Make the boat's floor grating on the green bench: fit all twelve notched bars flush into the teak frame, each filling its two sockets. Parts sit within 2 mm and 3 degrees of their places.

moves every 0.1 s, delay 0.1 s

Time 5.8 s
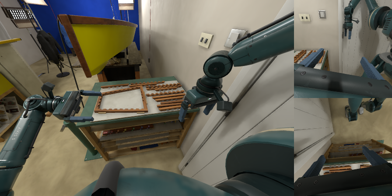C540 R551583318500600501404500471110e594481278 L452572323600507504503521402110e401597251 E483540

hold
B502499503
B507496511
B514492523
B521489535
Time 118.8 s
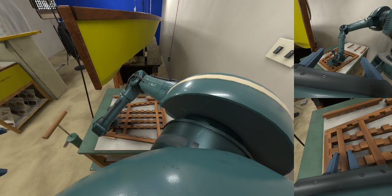C544 R446648355500565576600501500027e497566344 L407571276578507562560521423110e408596187 E447543

R500495500
R501488501500501500500
R506478504500503500500
R514471508501506500500
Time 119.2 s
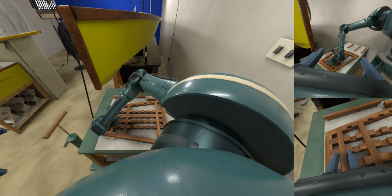C544 R446645355500565576600501499027e497565345 L407571276578507562560521423110e408596187 E447543

R526476514501512500500e516485512
R535487519500516500500e521490512
R540495522500518500500e524495511
R542499523500520499500e523498509
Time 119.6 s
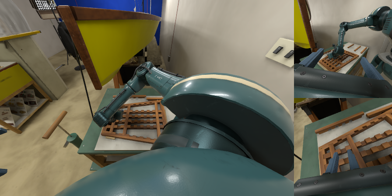C544 R459636362514565575598501481027e504559350 L407571276578506562560521423110e408596187 E447543

R542501522500520499500e524499508 L500500500
R542501522500519500500e524499507
R542500522500519500500
R542500522500519499500
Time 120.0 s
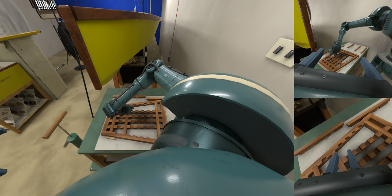C544 R477637371535565568588501453027e515558353 L407571276578506562560521423110e408596187 E447543

R541500521500519499500
R541500521500520500500
R541500521500520500500
R541500521500519499500
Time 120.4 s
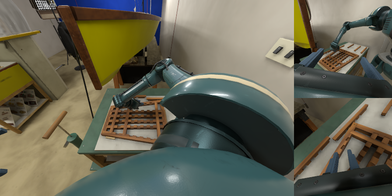C544 R495637381554565554571501430027e525558355 L407571276578507562560521423110e408596187 E447543

R540500520500519499500
R540500520500519500500e517497501
R540500520500519500500e514496501
R540500521501519500500
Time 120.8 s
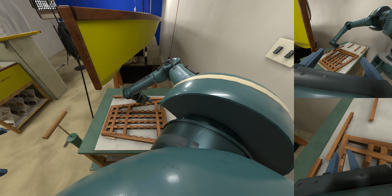C544 R513637389567564537548500412027e534557356 L407571276578507562560521423110e408596187 E447543

R539500520500519500500
R539500520500519500500
R539501520500519499500
R537502519500518499500
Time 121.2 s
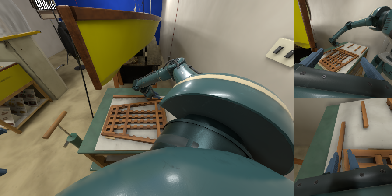C544 R530636398575564516521500402027e539557356 L407571276578507562560521423110e408596187 E447543

R531503516500515500500
R523503512500512500500
R513502507500507500500
R505501503
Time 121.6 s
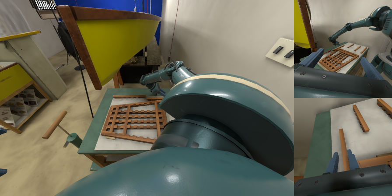C544 R542637404577563500500500400027e538560355 L407571276578507562560521423110e408596187 E447543

hold
hold
hold
R500501500
R500503499
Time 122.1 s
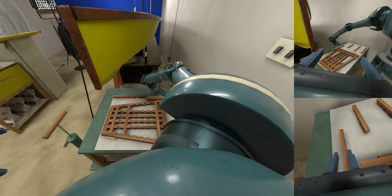C544 R543638405577564499499500400027e538561355 L407571276578507562560521423110e408596187 E447543

R500508498
R499512498
R500514498
R500515499
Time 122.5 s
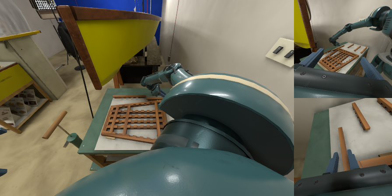C544 R543641404577563499499500400027e536562355 L407571276578507562560521423110e408596187 E447543

R500514499
R500512499
R500508500
R500504500
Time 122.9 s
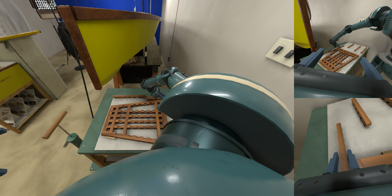C544 R543647404577564499499500400027e533567353 L407571276578507562560521423110e408596187 E447543

hold
hold
R500500500501500500473
hold
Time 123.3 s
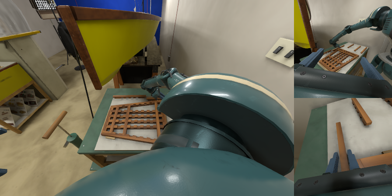C544 R543648404577564500499500400025e533567353 L407571276578507562560521423110e408596187 E447543

R500500501500500500500
hold
R500497500
R500492499
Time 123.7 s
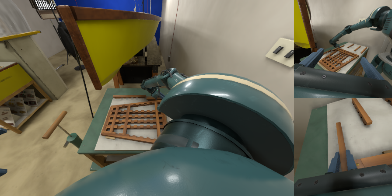C544 R543647404577564500499500400019e533567353 L407571276578507562560521423110e408596187 E447543

R500482499500499500500
R499472498500498500500e518475506
R497471494500494500500
R493480488499488500500
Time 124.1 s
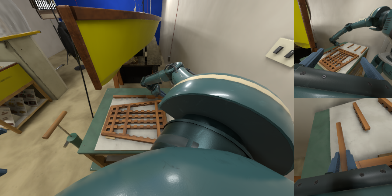C544 R542639403577564502502501400019e538561355 L407571276578507562560521423110e408596187 E447543

R491490483498484499500
R489496480498482499500
R488499480499481499500
R488500480499480500500
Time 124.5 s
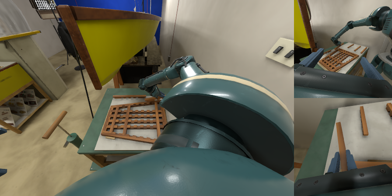C544 R537635395574563523530499405019e549554355 L407571276578506562560521423110e408596187 E447543

R488500480498480500500
R488500479498480499500
R487500479499481499500
R487500479499481499500
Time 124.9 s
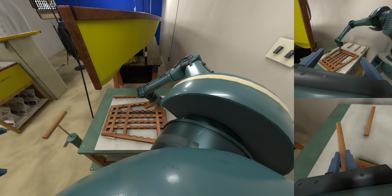C544 R532635386565564542557496418019e554552354 L407571276578506562560521423110e408596187 E447543

R487500480499480499500
R487500479499480499500
R487500479499481499500e500499500
R486500479499481499500
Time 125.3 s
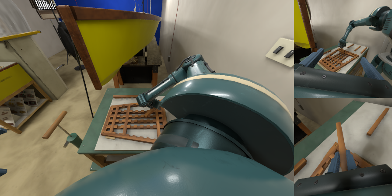C544 R527635378552563557576495436019e555552353 L407571276578507562560521423110e408596187 E447543

R485500479499480499500
R486500479499480498500
R486500478499481499500
R486500478500481499500
